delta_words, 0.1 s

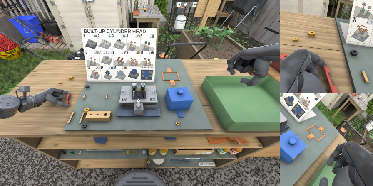R 326 251 299, 1 100 0, -26 0 97, 16, tips 18 25 106, 17 68 108, 6 43 74, -10 40 66, -22 39 59. L -400 483 403, 68 70 20, 29 0 -96, 46, tips 17 -4 126, 16 -87 127, 6 -44 71, -10 -40 63, -21 -39 57. Base. Head 0 45. Camera 496, 0 73 68, 100 0 0

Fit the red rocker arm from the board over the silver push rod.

R right 0t500500500i500500500m500500500r500500500l500500499 L down 1 tipaway 0 close 16t499490500i500510500m500500497r500500498l501499498 B500500500
